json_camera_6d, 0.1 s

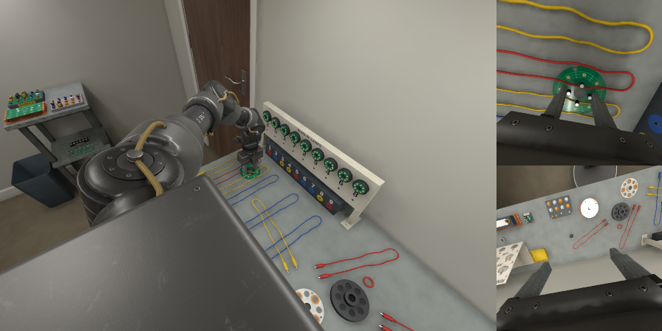R 503 249 155, 0 68 73, -57 -60 56, 110. L 9 18 997, 1 68 73, 85 -39 36, 45. Base. Head 55 47. Camera 1559, 0 -68 -73
{"right": {"position": [0.503, 0.249, 0.155], "rotation": [-0.819, 0.420, -0.391, -0.574, -0.599, 0.558], "gripper": 0.110}, "left": {"position": [0.009, 0.018, 0.997], "rotation": [-0.526, -0.619, 0.584, 0.851, -0.387, 0.355], "gripper": 0.045}, "base": [0.000, 0.000, 0.000], "head": [0.959, 0.822]}

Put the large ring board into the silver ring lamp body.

{"right": {"position": [0.503, 0.249, 0.155], "rotation": [-0.819, 0.420, -0.391, -0.574, -0.600, 0.558], "gripper": 0.110}, "left": {"position": [0.009, 0.014, 0.993], "rotation": [-0.526, -0.619, 0.584, 0.851, -0.388, 0.355], "gripper": 0.041}, "base": [0.000, 0.000, 0.000], "head": [0.956, 0.822]}
